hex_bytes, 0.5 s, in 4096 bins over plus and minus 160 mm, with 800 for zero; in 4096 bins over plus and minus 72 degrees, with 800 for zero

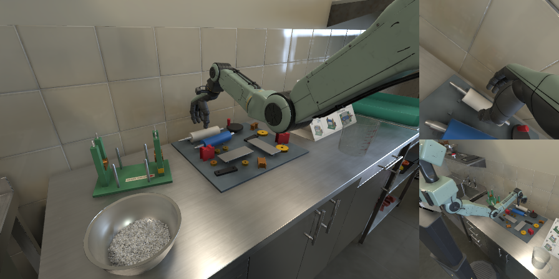R -47 347 875, 0 100 -2, -58 2 82, 59, tips 20 17 149, 27 95 150, 5 96 150, -16 96 145. Base. Camera 448, -1 45 89, 100 2 0

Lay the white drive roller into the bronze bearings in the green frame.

7208218767FA7F383E7C0800800800800800800800800800800800800800800800
